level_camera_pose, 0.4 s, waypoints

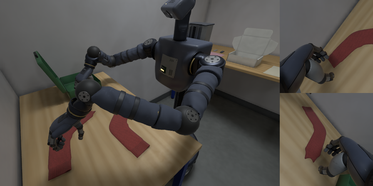R -307 412 641, -1 100 -1, -57 -1 -82, 45, tips 15 16 124, 21 76 126, 4 76 125, -12 77 122, -28 79 109. L -259 401 309, -1 100 0, 97 1 25, 44, tips 15 -17 124, 21 -76 126, 4 -76 125, -12 -77 122, -27 -79 109. Base. Camera 540, -1 56 83, 100 2 0
R423603410499600499443499418045t500500500i500500500m500500500r500500500l500500500 L435600327499600500597501525044t500500500i500500500m500500500r500500500l500500500 B500500500

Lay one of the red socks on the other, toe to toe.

R422618398499600498452497412034t500506500i500494500m500494500r500495500l500494500 L424618320497600500599503515029t500492500i500508500m500508500r500508500l500508500
